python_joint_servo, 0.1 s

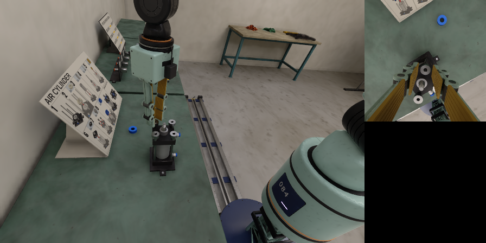R joints 20 28 117 1 36 19, 640 -223 1042, 0 1 -100, -64 -77 0, 36. Torso joints 157. Camera 660 254 1433, -19 -74 -64, -98 14 12
arm.servo_j([0.353, 0.485, 2.041, 0.010, 0.622, 0.336])
arm.gripper.move(0.036)
torso.move(0.157)

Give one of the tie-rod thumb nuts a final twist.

arm.servo_j([0.353, 0.490, 2.051, 0.006, 0.601, 0.336])
arm.gripper.move(0.016)
